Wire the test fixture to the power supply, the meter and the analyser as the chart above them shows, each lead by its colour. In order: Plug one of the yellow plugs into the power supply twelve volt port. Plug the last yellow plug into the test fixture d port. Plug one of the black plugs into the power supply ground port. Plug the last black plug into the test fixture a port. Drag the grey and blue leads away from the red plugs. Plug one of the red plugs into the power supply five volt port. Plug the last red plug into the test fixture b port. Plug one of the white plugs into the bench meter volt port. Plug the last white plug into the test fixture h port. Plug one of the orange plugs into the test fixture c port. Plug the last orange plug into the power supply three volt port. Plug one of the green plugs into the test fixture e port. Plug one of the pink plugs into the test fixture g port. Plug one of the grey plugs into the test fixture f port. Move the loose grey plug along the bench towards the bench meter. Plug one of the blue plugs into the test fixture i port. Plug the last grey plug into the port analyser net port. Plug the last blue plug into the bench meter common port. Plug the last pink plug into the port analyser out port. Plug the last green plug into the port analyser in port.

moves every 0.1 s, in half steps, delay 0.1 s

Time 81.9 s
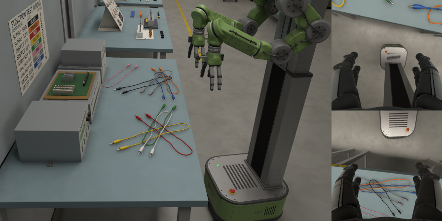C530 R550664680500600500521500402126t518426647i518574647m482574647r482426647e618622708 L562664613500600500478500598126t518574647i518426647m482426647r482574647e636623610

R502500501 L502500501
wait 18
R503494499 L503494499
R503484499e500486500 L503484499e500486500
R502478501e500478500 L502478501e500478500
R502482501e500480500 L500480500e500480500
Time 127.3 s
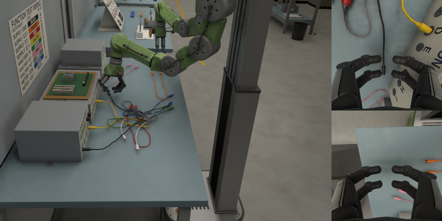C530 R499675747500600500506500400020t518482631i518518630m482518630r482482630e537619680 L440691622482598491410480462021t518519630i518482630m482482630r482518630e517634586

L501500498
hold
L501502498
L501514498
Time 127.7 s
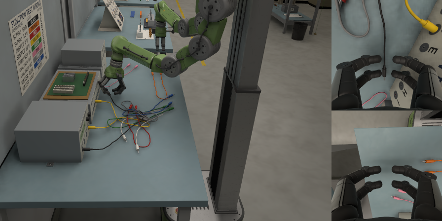C530 R499674747500600500506500400020t518482631i518518630m482518630r482482630e537619680 L440691622481598492410479461021t518519630i518482630m482482630r482518630e517634586

L501530498
L500538500
L503536499
L503520499
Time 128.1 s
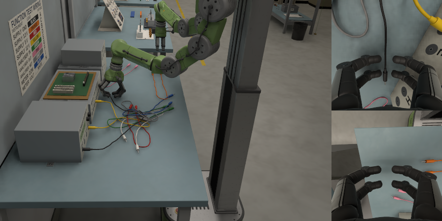C530 R499674747500600500506500400020t518482631i518518630m482518630r482482630e537619680 L440698622481598492410479461021t518519630i518482630m482482630r482518630e517635586

L504510498i500500501
Li500499502
Lm500498502
Lt500497500i500500502m500500502r500497500
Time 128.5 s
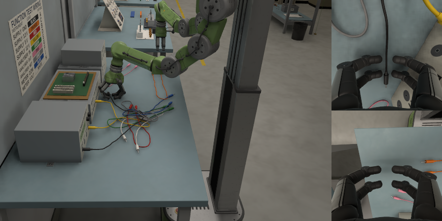C530 R500674747500600500506500400020t518482631i518518630m482518630r482482630e537619680 L440698623481598492410480461019t518519630i518483629m482483629r482518630e517635586

Lt500495500i500503502m500503502r500495500
hold
Lt500496500i500503501m500503501r500495500
Lt500497500i500504501m500504501r500495500
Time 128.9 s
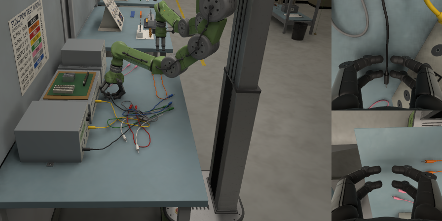C530 R500674747500600500506500400020t518482631i518518630m482518630r482482630e537619680 L440698623481598492410480461012t518513630i518486630m482486630r482514630e517635586

Lt500497500m500504501r500495500
Lt500497500i500504501m500504501r500495500
Lt500496500i500504501m500504501r500495500
Li500504501m500499500r500501500
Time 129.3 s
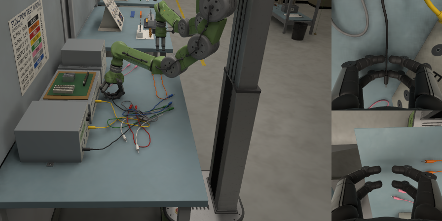C530 R500674747500600500506500400020t518482631i518518630m482518630r482482630e537619680 L440698623481598493410480461005t518510630i518489630m482489630r482509631e517635586

Lt500496500i500504500m500499500
Lt500496500i500505500
L503506495t500496500
L503504495t500496500i500505500
